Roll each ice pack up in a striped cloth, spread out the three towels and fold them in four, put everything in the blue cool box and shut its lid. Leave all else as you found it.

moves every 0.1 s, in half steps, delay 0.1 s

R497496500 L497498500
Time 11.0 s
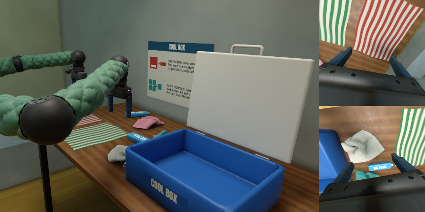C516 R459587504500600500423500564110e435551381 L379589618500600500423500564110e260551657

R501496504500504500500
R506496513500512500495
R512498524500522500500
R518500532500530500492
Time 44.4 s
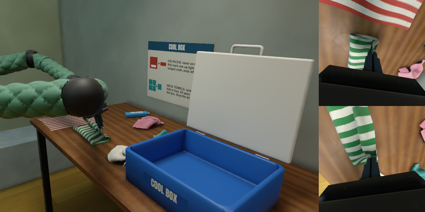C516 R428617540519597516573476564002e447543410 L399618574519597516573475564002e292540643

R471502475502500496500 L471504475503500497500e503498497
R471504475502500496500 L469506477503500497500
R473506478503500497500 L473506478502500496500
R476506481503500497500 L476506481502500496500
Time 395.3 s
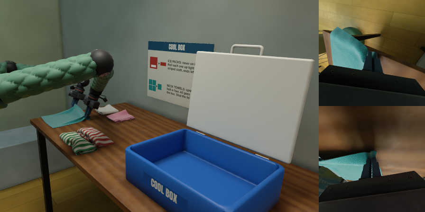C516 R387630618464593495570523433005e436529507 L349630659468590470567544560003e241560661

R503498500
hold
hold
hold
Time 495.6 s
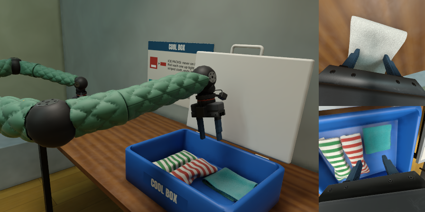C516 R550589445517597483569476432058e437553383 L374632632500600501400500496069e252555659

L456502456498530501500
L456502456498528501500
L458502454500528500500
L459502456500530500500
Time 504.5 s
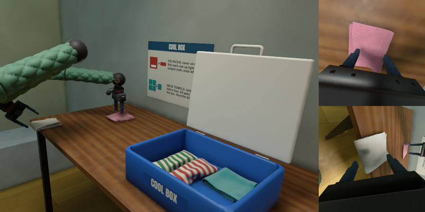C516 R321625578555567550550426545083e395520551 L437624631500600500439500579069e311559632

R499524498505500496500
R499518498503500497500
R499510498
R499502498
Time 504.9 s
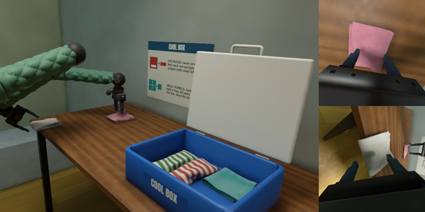C516 R321630578557564551548423543083e392523555 L437624631500600500439500579069e311559632

hold
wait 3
R500498497
L500496497
hold
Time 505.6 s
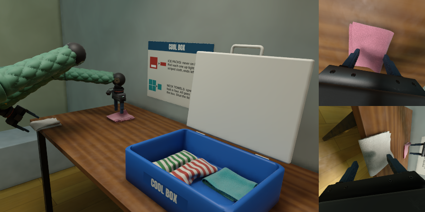C516 R321630578557564551548424543083e392524555 L437624631500600500439500579069e311559632

hold
hold
R507504505
R515510511
R521514519
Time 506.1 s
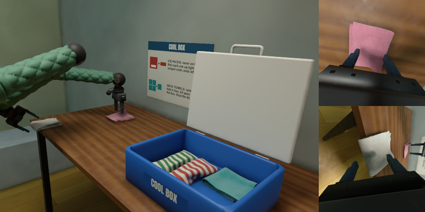C516 R322631578557564551548424543083e392524555 L437624631500600500439500579069e311559632

R524514522
R523512520
R520508517500500497500
R513504512
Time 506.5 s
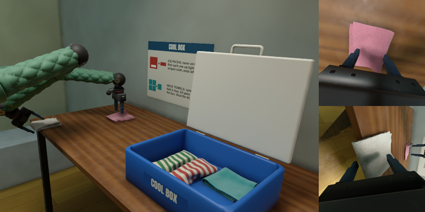C516 R327634583557564551548424543083e396525553 L438624631500600500439500579069e311559632

R507500508500500500492
hold
R499494498500500500483
R493486492e502490496
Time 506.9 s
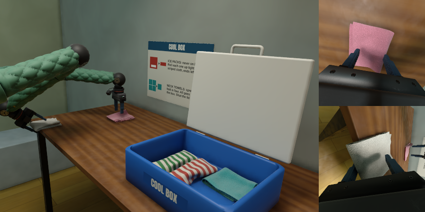C516 R329635585557564551547423543075e397525552 L437624631500600500439500579069e311559632

R489478491502500499479
R487476488
R489476491502500499471 L499498498
R491486489
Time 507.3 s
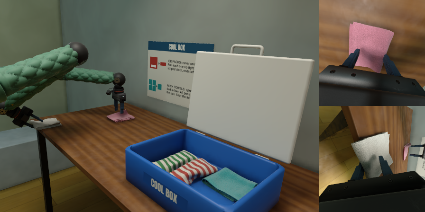C516 R327632583557564552547423543041e395523552 L437624631500600500439500579069e311559632

R491494492500500500480
R492500494
R495504494
hold
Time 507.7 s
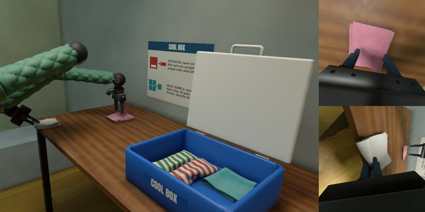C516 R325631582557564552547423543009e394522553 L438624631500600500439500579069e311559632

hold
R499498498
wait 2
R500492500498500501500
R500484500498500504500
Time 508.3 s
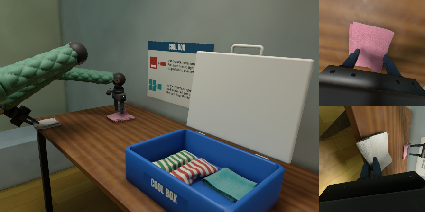C516 R325631581557564551547423543009e394523553 L438624631500600500439500579069e311559632

R503474500495500507500
R506466500494500508500
R508462503494500508500
R508462503494500508500
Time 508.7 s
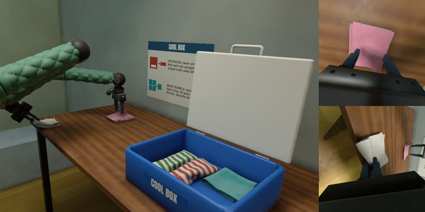C516 R326626582554569549551427546009e399519548 L438624631500600500439500579069e311559632

R511462504494502508500
R514460504492502509500e541478449
R514460504491500511500
R515460503489500512500
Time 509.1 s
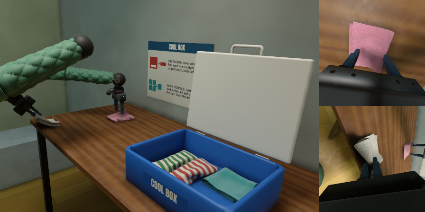C516 R329618583550574545556433549009e406514539 L438624631500600500439500579069e311559632

R521458503488500513500
R525456502488500513500
R528456499488500513500
R531458497488500513500
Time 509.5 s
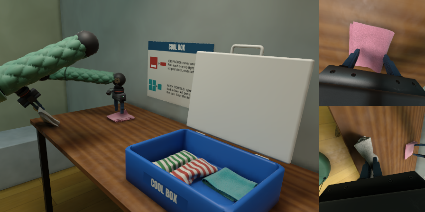C516 R334610584542582538561443555009e415510527 L438624631500600500439500579069e311559632

R534454494488502513500e549496423
R536454490489502512500e545496424
R541450483491506511500e545498421
R550446475492508509500e547500414
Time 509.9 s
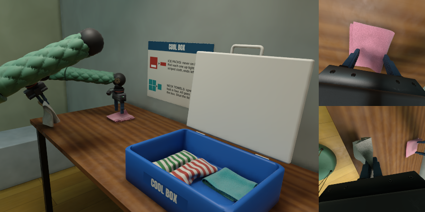C516 R342600582534589530567454559009e424507511 L438624631500600500439500579069e311559632

R559444467494510508500e547502404
R565444462494510508500e546508397
R573444456492510509500e546512386
R576446450492510509500e543514381
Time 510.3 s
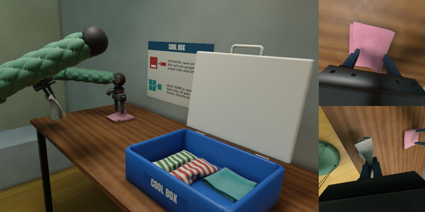C516 R356589575530592524574462556009e433506491 L438624630500600500439500579069e311559632

R579450445492510509500e538522379
R576456445492510507500e534528386
R575462446492512507500e527530394
R572470446494512505500e521532399
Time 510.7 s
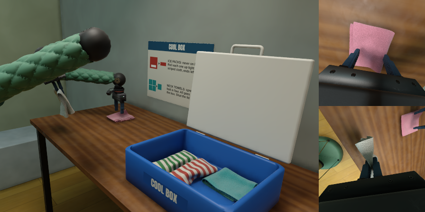C516 R373580563525595517580470552009e441508464 L438624630500600500439500579069e311559632

R574474441495516504500e519534399
R572478440498520501500e513534404
R575478440500520500500e508536406
R578478438499520498500e505540405
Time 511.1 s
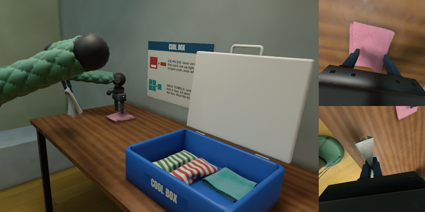C516 R389575551524596513587473542009e444514442 L438624631500600500439500579069e311559632

R580480436499522498500e504544410
R580480436500522500500e499546411
R581480435500522500500e497546410
R583482431499522498500e493550413
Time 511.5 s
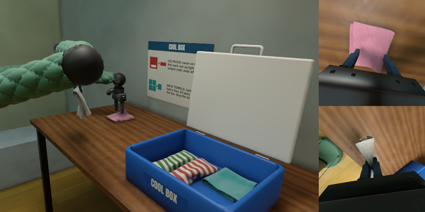C516 R406571538525596509592474529008e444522421 L438624630500600500439500579069e311559632

R584484429499520498500e490554418
R583486431499520498500e487550424
R584486429498522501500e485550428
R584486429498522501500e485550437
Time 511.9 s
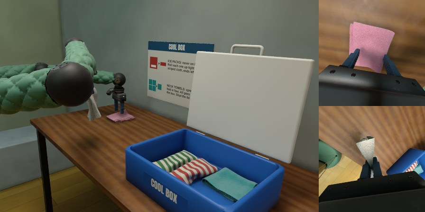C516 R425569523526597505595474515008e441533401 L438624630500600500439500579069e311559632

R584488429499520498500e483548441
R582490429499520498500e483546446
R582490429499522498500e483546446
R582492429499522498500e483542456
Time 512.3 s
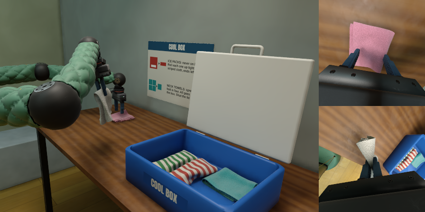C516 R443567507525597500597475501008e437543387 L438624631500600500439500579069e311559632

R580494431499522498500e483538459
R580494431499520496500
R582496429498520494500
R582496429498520494500
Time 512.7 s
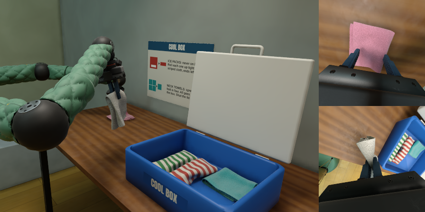C516 R461567492526597496596474486008e433552377 L438624631500600500439500579069e311559632

R582496426498522494500
R583496428498522494500
R585496427498522494500
R585496427498520494500
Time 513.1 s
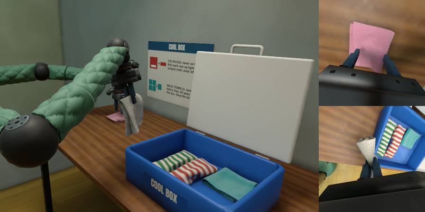C516 R479567477527596491592471472008e429559370 L438624631500600500439500579069e311559632

R582496426498520494500
R582496426498520494500
R582498426496522493500
R580498431496522493500
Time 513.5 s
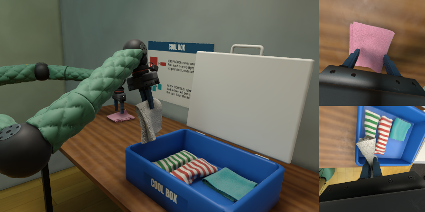C516 R497567461528595486586469459008e426563366 L438624631500600500439500579069e310559632

R577496433498520494500
R574496436499520493500
R571496436498520491500
R570498437496518493500
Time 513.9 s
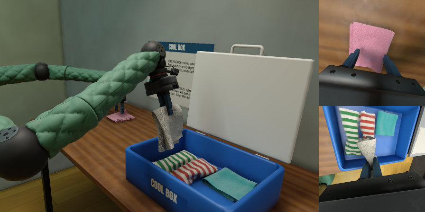C516 R514568446529594480577465447008e425564365 L438624631500600500439500579069e310559632

R567500440495514494500
R565500438496512493500
R560504438496508493500
R556508436493508492500
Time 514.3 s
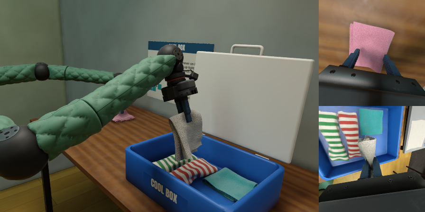C516 R528569432529592475570461440008e425564365 L438624631500600500439500579069e310559632

R552510434493508492500
R549512434493508492500
R546514434496508493500e507506508 Le521510487
R545518432496508493500
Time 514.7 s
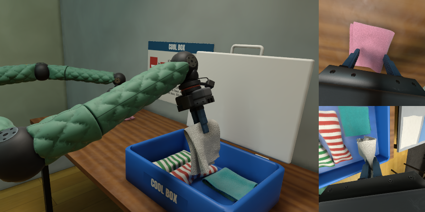C516 R539573418531590469565456438008e425564365 L438624631500600500439500579069e310559632

R540518433493508492500
R537518436493508492500
R528514450495506494500
R518508463496504495500
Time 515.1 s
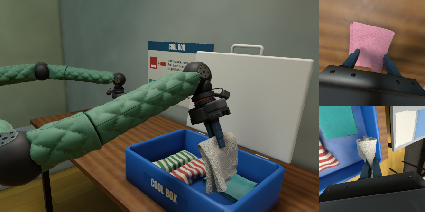C516 R548578404533588464560452436008e424566364 L438624631500600500439500579069e310559632

R508502482
hold
hold
hold
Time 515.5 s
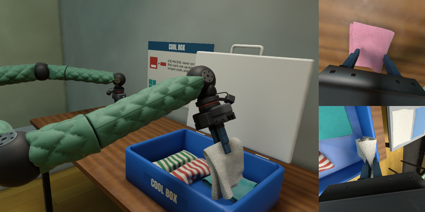C516 R550580401533587463558450436008e424566363 L438624631500600500439500579069e310559632

hold
R497494500502502499500
R496494501
hold
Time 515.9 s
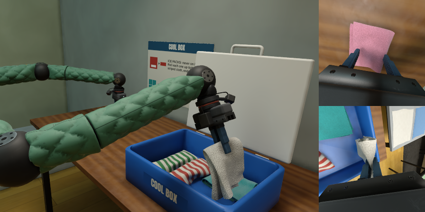C516 R550579400533587463558450435008e424566363 L438624631499600500439500579069e310559632

R496494501
hold
hold
hold
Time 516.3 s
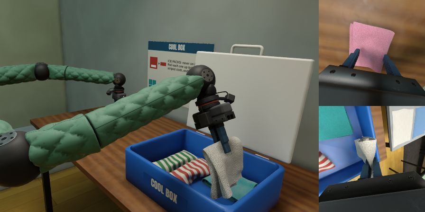C516 R550579401533587463558450435008e424566363 L438624631500600500439500579069e310559632

hold
hold
hold
hold
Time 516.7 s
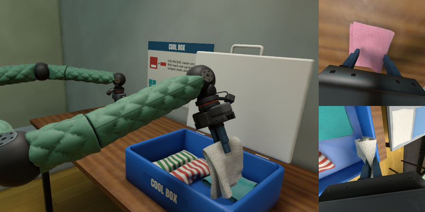C516 R550579401533587463558450435008e424566363 L438624631499600500439500579069e310559632

hold
hold
hold
hold
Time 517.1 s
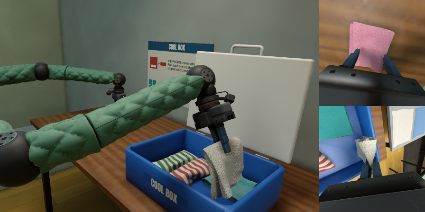C516 R550579401533587463558450435008e424566363 L438624631499600500439500579069e310559632

hold
R503504495
R511514491
R517524486
R519532486499500498500
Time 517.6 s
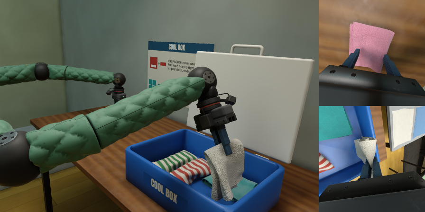C516 R552581400533587463558451435008e424566364 L438624631500600500439500579069e310559632

R517534486
R514532488499498498500
R509532492
R502530496
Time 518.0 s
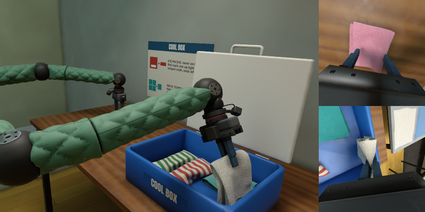C516 R556589397533587463558450436008e424566364 L438624631499600500439500579069e310559632

R499530498
R496528501
R493524504
R491520508
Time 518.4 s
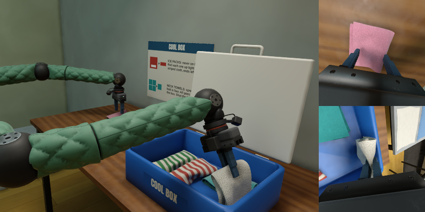C516 R557596397534586463558450436008e424567363 L438624631500600500439500579069e310559632

R486516512
R482514519
R477514520
R477514520
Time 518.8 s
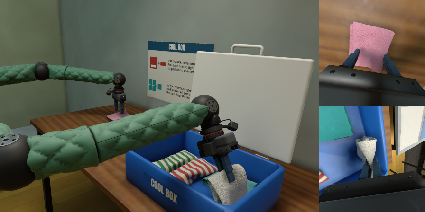C516 R554601399534586463558450436008e423568362 L438624631499600500439500579069e310559632

R479514518
R480514520
R479514518
R480516517
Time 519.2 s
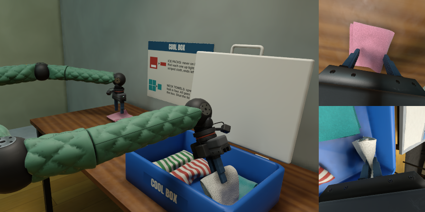C516 R550605403534586463558450436008e421568361 L438624631500600500439500579069e310559632

R480516517
R483516517
R483516517
R483516514
